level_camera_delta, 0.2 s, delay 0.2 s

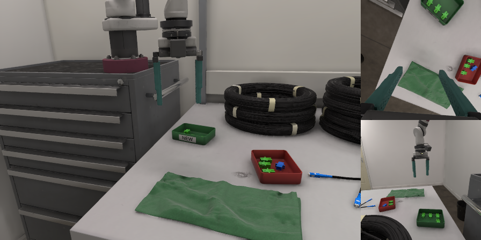R -8 143 583, 0 100 0, 100 0 6, 79. Camera 1085, -1 32 95, 100 3 0

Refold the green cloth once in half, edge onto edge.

done
